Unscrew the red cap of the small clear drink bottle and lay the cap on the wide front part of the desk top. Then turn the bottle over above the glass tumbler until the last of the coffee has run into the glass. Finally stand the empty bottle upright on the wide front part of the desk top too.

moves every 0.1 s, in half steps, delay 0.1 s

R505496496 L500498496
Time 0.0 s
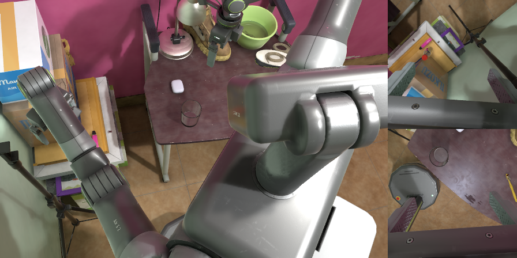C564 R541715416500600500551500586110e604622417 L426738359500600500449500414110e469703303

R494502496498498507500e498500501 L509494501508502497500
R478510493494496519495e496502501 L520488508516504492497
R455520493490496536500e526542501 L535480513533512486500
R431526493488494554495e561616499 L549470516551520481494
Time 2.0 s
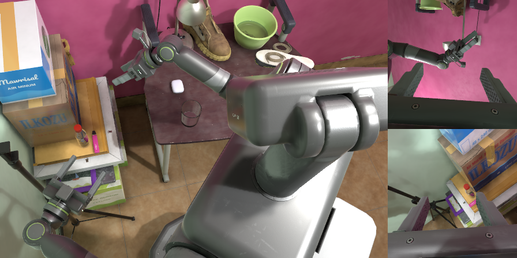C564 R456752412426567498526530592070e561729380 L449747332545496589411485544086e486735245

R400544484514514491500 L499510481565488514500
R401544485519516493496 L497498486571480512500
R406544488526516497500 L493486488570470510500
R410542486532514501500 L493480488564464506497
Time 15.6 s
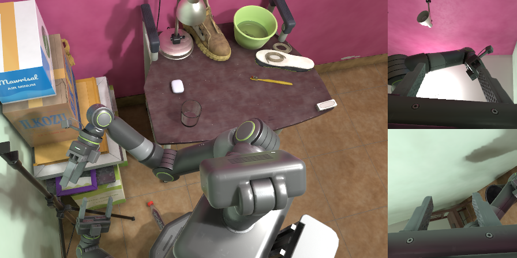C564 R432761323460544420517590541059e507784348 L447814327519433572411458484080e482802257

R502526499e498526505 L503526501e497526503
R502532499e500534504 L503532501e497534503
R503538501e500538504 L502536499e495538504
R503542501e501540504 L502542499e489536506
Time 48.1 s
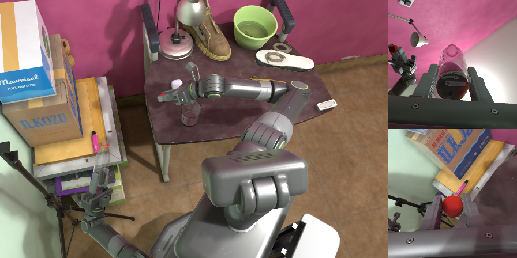C564 R503783420421559518548541578030e620744407 L449795348517428568449435444044e488799269

R586534594520530484500 L502468529504502505500
R586536594519532482500 L505468530504502505500
R586536594521532482500 L505468530502504506500
R588536593521530482500 L505470530501504504500
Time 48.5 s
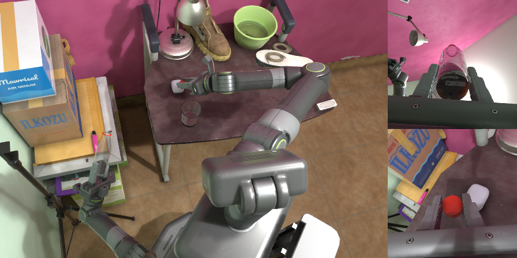C564 R521791441436564543569522569030e625731407 L450788356521428566450434444044e485796274

R586538590520530484500 L505468530503502503500
R579542582518528485500 L506468528504502505500
R561550561515522488500 L504468528502502506500
R540554539510516492500 L504468528501502504500
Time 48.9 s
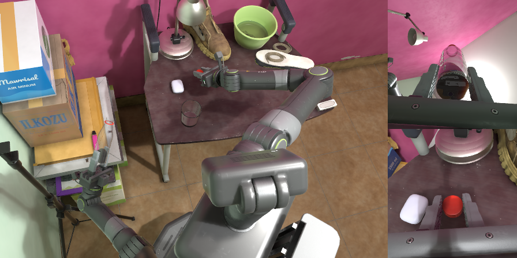C564 R539801461455562564583504555030e627741402 L450782363525427564451434444044e483793280

R519552516505508496500 L505468530504504505500
R505544502 L505468530504504505500
R499528498 L505468530502502506500
R500512496500500500518 L504470528502502506500
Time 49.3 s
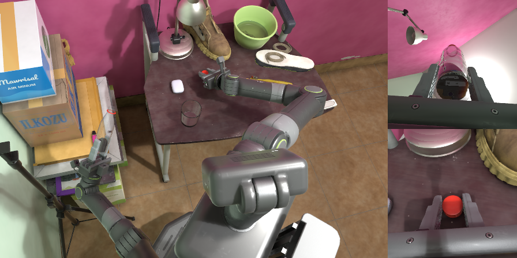C564 R542812465460561568586500551030e626755396 L451775370529427562452433443044e480789285

R500502496 L504468528
L505470526501502504500
L504482516501502504500
L501492504
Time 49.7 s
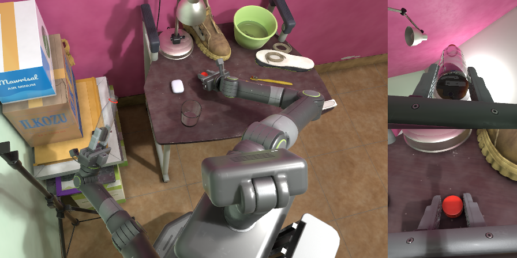C564 R542813465460561568586500551046e626755396 L452769377533427560453432443044e478785290

R501498497
hold
hold
hold
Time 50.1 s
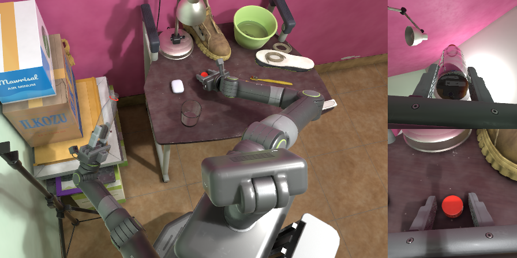C564 R542813465460561568586500551048e626756396 L452769377533427560454432443044e478785290

hold
hold
R499496496 L500498496
L500498494
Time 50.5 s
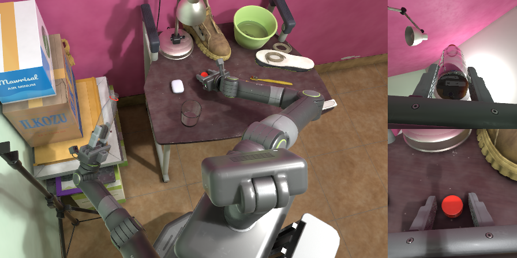C564 R542813465460561568586500551048e626756396 L452769377533427560454432443044e478785290

hold
hold
hold
R505484492500500500503 L504484511503502501500
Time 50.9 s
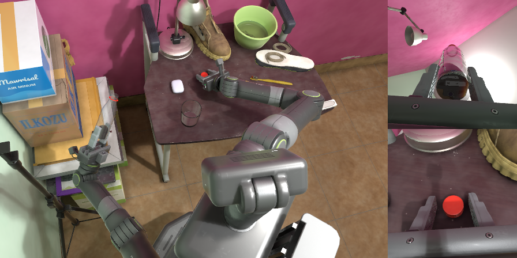C564 R542813465460561568586500551048e626756396 L452769377533427560454432443044e478786290

R507470485500500500506 L505472526503502503500
R504450477501498502500 L505468530502502506500
R497434469500498504510 L505472524501502504500
R468424461498492511500 L504476516501502504500
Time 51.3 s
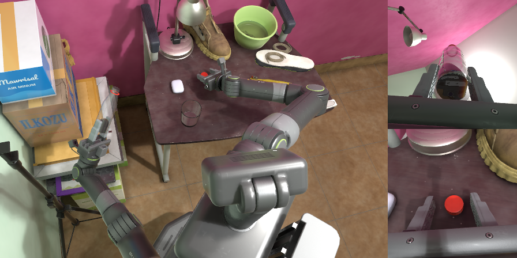C564 R543805461459561568586501552058e629741401 L452764382536427558454432443044e474780295

R441422456496488518504 L502484510501502502500
R419424453496484523500 L501492504
R404424452494482525503
R399422452493480528500
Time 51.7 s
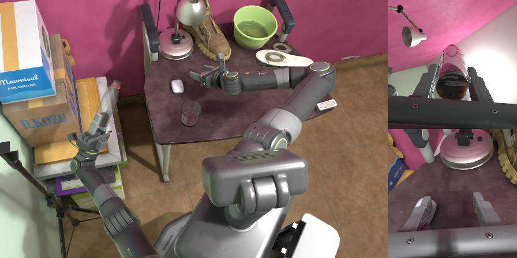C564 R528789452444556561579515559065e624729408 L452762385537427558454431443044e473778297

R400422449495480527504
R402422449495480527500
R403426446493480528503
R409436433494480530500
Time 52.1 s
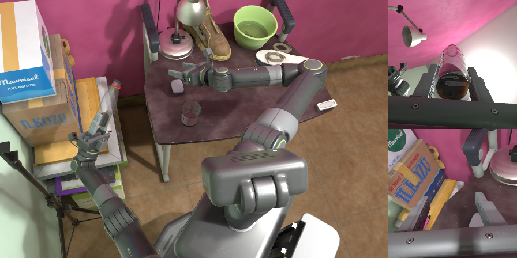C564 R506772441425546548565533569072e618738411 L453761385537427558454431443044e473778297

R414446419494480530500
R424460404494478530500
R427470390495476532505
R432474385493478533500
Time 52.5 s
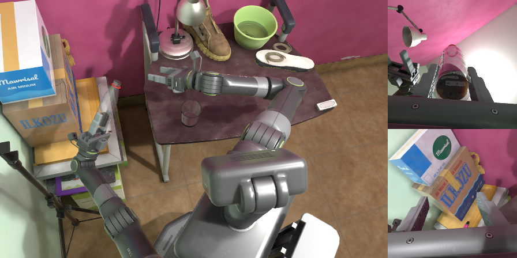C564 R488762422410529533544549575077e606768403 L452762385537427558454431443044e473778297

R434474386493478533500
R436476389494478530500
R441478398493480528503
R458482422495484521500
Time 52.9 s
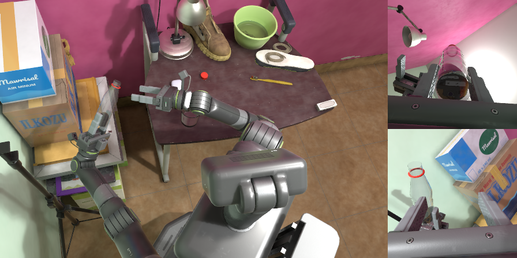C564 R473757398402508517518561577080e584797376 L452762385537427558454431443044e473778297

R475488450497490514500
R488494474
hold
R501500497500498500500
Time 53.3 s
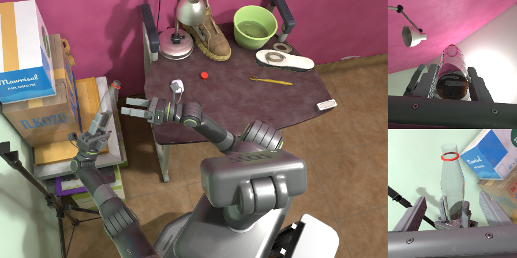C564 R468755388401499511508564577080e577802366 L453762385537427558454431443044e473778297

hold
hold
hold
hold
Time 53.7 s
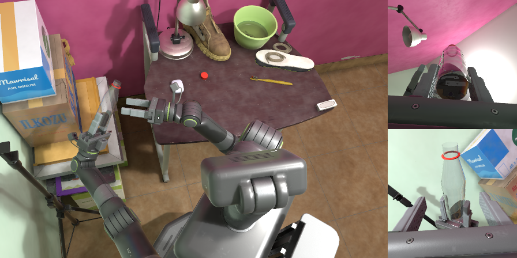C564 R468755388401499510507564577080e577801367 L453762385537427558454431443044e473778297

hold
R499500498
hold
hold
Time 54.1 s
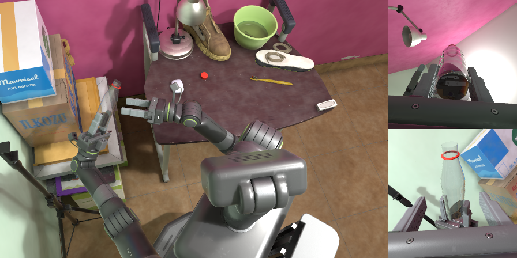C564 R468755388401499510507564577080e577801367 L453762385537427558454431443044e473778297

hold
R489498498500500500497
R472500500
R454500502
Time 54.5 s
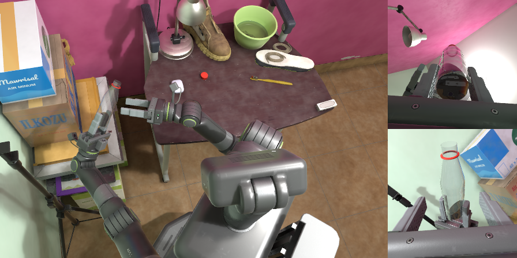C564 R466755389401499510507564577080e573802366 L453761385537427558455431443044e473778297

R444500504500500500497
R446500503
R454498502500500500497
R468498501
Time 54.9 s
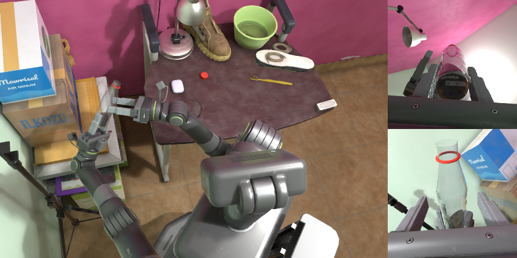C564 R454756390401499510507564576071e560803363 L452762385537427558454431443044e473778297

R483498500500500500497
hold
R499498498500500500497
R501498497
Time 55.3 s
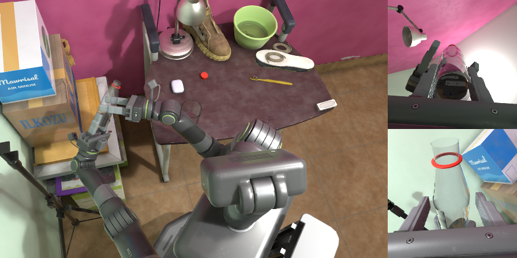C564 R451756390401499510507564576065e557803363 L452762385537427558454431443044e473778297

R501498497500500500497
hold
R501498497500500500497
hold
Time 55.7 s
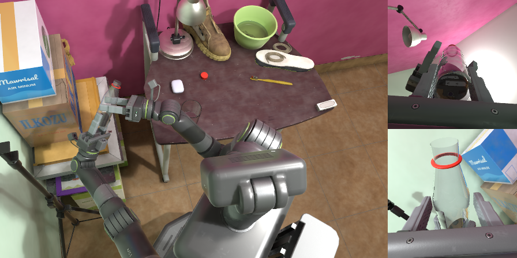C564 R451756390401499510507564576059e557803363 L452762385537427558454431443044e473778297

R500498496500500500497
hold
R501498497500500500497
hold
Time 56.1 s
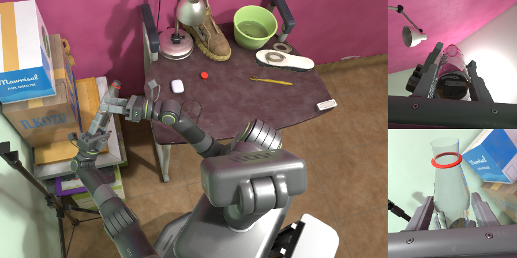C564 R451756390401499510507564576053e557803363 L452762385537427558454431443044e473778297

R501498497500500500497
hold
R500498496500500500497
hold
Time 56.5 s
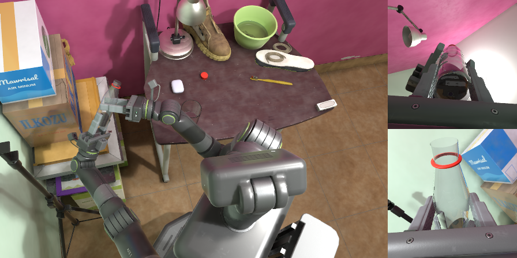C564 R451756390401499510507565576047e557803363 L452762385537427558454431443044e473778297

R501498497502500499497
hold
R501498497500500500497
hold
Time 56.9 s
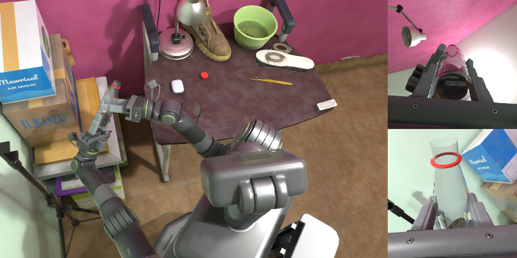C564 R451756390401500510507564576045e557803363 L453761385537427557454432443044e473778297

R501498497500500500497 L501498497500500500526
R501498497500500500497
hold
R500496496500500500497
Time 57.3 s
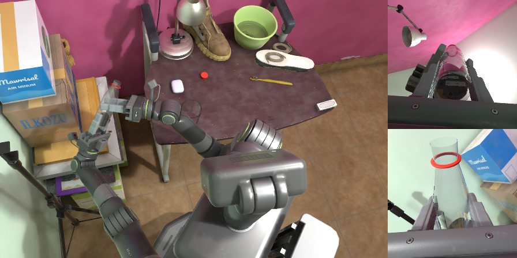C564 R451756390401500510508564576044e557803363 L452762385537427558454432443043e473778297

hold
hold
hold
hold
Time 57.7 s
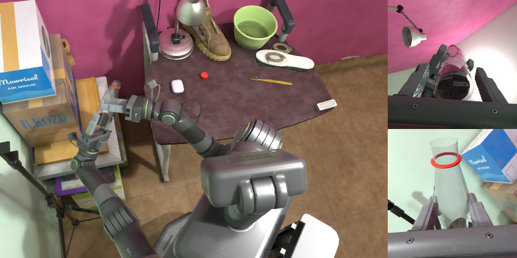C564 R451755390401500510508565576044e557803363 L452762385537427558454431443070e473778297

R502498499
R503492503
R507484508
R514474516
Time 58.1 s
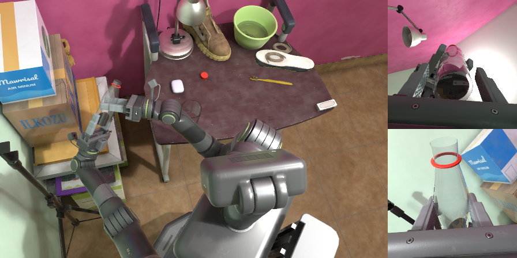C564 R451755391401500510508565576044e558802366 L452762385537427558454431443070e473778297

R522468524502500499500
R531468531508502497500
R543472535511502494500
R554486537517504489500 L502496495
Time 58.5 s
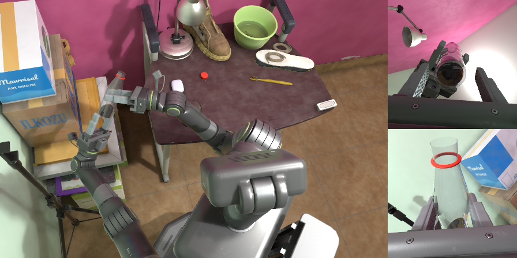C564 R457749397401501511509562578044e566795383 L452762385537427558454431443070e473778297

R565504538524504485500
R573522537531506480500
R582536536538508477500
R583544535540508475500
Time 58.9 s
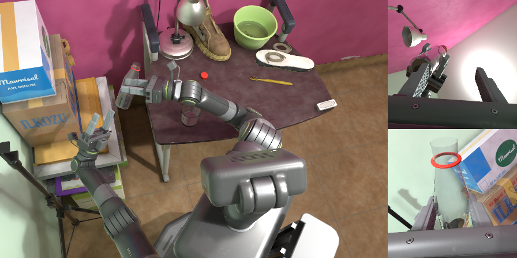C564 R472751407402512516519543588044e591781398 L453761385537427558454431443070e473778297

R585546535542508474500
R586546536542508474500
R586544536542508474500
R589544538542508474500
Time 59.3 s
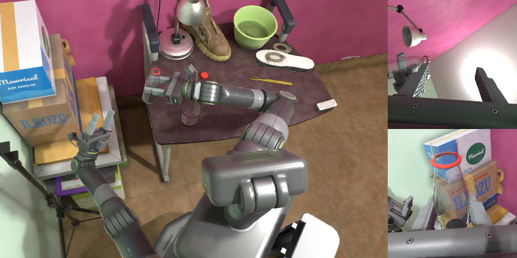C564 R490762415407524527530508595044e616758403 L453761385537427558454431443070e473778297

R589546538541508472500
R589544538539508473500
R589542538542508474500
R588542536542508474500
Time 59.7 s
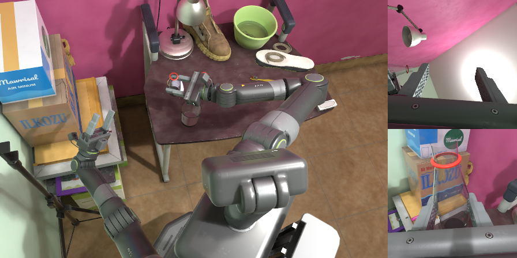C564 R510772424414532540533473590044e628734403 L453761385537427558454431443070e473778297

R589540538542508474500
R586538536540508475500
R581536534538508475500
R569530530533506479500
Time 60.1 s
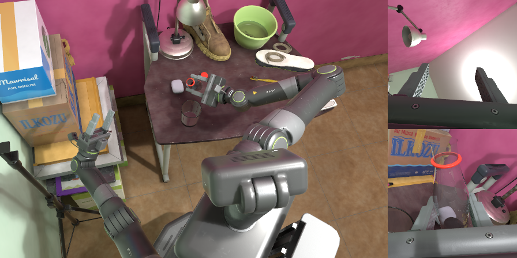C564 R528782433423532555529441575044e634727399 L453761385537427558454431443070e473778297

R556522524528504483500
R540516515519504489500
R526510507512504491500
R513502501
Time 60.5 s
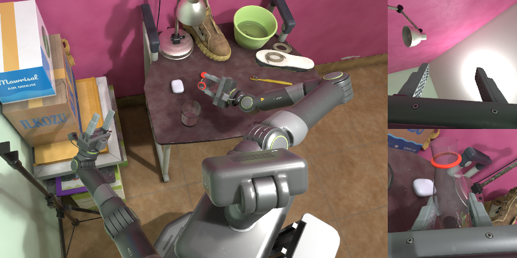C564 R539787438428530563524425562044e638729395 L453761385537427558454431443070e473778297

R504498499
hold
hold
hold
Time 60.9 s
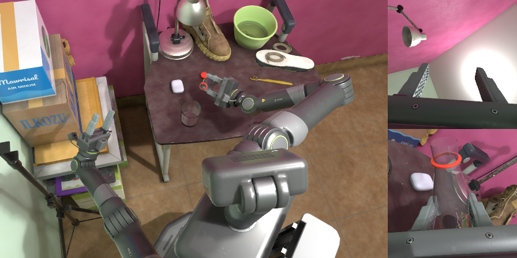C564 R540788438429530564523424561044e638728395 L453761385537427558454431443070e473778297

hold
R500496500
hold
hold
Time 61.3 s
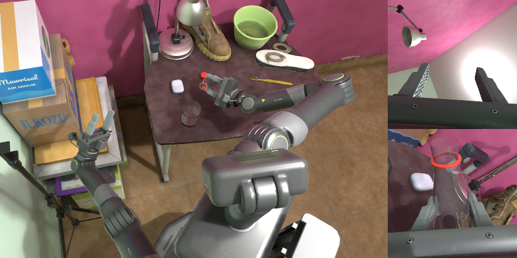C564 R540787438429530564523424561044e638728395 L453761385537427558454431443070e473778297

hold
R500498496506500498500
R500498494511500494500
R497500492517500489500
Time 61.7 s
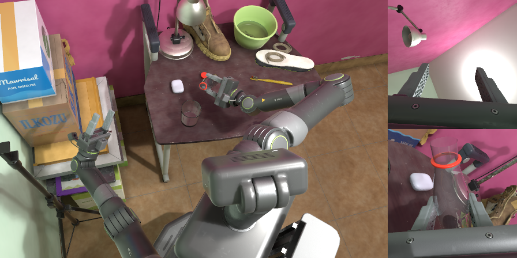C564 R540788438430529565522422559044e638730393 L453761385537427558454431443070e473778297

R497500492524500485500
R497500491527500481500
R497502491529498481500
R497502491529498481500
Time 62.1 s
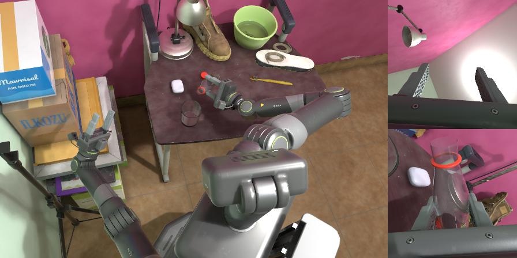C564 R539788437433525570512411544044e640743385 L453761385537427558454431443070e473778297

R497498492529500481500
R497494492526500484500
R498492494524500485500
R499490496522500485500
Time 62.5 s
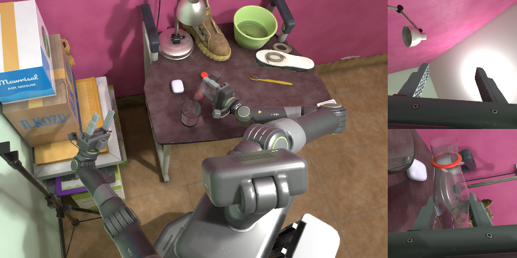C564 R538788436435519574499403524044e640752379 L453761385537427558454431443070e473778297

R499488496521500488500
R500486494519500489500
R500486494519500489500
R498486494519500489500
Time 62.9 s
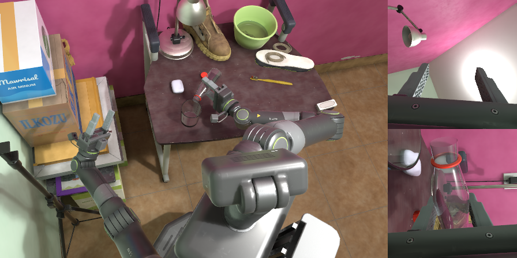C564 R538786435437513577489401508044e640756376 L453761385537427558454431443070e473778297

R498484494517500489500
R498484494517500489500
R498486494517500489500
R498486494517500489500
